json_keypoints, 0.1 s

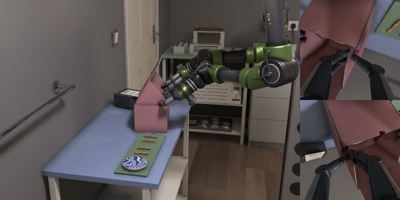R 519 -98 155, 67 55 -50, -46 83 31, 0, tips 0 -10 144, 12 6 145, -12 9 146. L 475 101 154, 83 -24 -50, 8 95 -31, 0, tips 0 10 144, 12 -5 146, -12 -8 146. Base. Camera 29 1607 702, 30 -90 -33, -95 -31 -2
{"right": {"points": [439.5, -164.5, 214.6, 524.0, -106.3, 151.5, 514.8, -89.7, 157.7], "thumb": [0.0, -9.9, 144.0], "index": [11.5, 5.6, 145.4], "middle": [-11.5, 8.8, 146.0]}, "left": {"points": [375.7, 129.5, 213.8, 476.3, 110.6, 150.4, 474.7, 91.7, 156.6], "thumb": [0.0, 10.4, 144.4], "index": [11.5, -5.3, 145.6], "middle": [-11.5, -8.0, 145.8]}, "base": [0.0, 0.0, 0.000]}

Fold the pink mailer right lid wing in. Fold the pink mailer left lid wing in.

{"right": {"points": [437.5, -165.4, 209.4, 523.3, -106.4, 148.9, 513.9, -89.8, 154.9], "thumb": [0.0, -5.8, 143.0], "index": [11.5, -3.4, 140.4], "middle": [-11.5, 6.9, 145.5]}, "left": {"points": [374.1, 129.9, 208.9, 476.1, 111.0, 147.7, 474.2, 92.0, 153.7], "thumb": [0.0, 6.5, 142.4], "index": [11.5, 2.3, 141.8], "middle": [-11.5, -5.0, 144.7]}}
